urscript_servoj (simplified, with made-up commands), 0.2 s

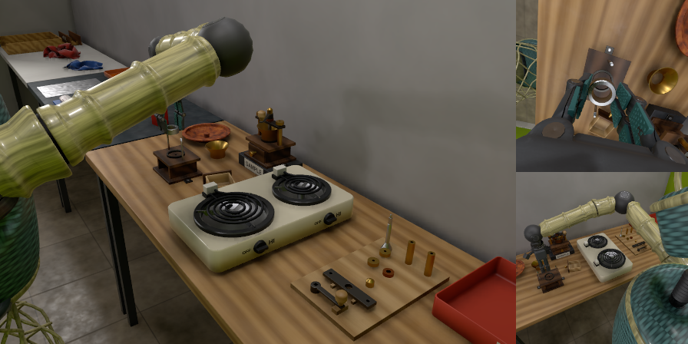R joints 108 6 76 91 108 77 -3, 680 221 168, 1 1 -100, 99 -10 1, 44. Torso joints 631. Base. Camera 22 -1004 667, 57 69 -44, 77 -64 -1
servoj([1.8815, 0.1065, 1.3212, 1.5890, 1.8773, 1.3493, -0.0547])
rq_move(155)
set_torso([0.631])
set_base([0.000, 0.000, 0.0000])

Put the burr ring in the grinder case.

servoj([1.8666, 0.1126, 1.3071, 1.5954, 1.8618, 1.3333, -0.0553])
rq_move(178)
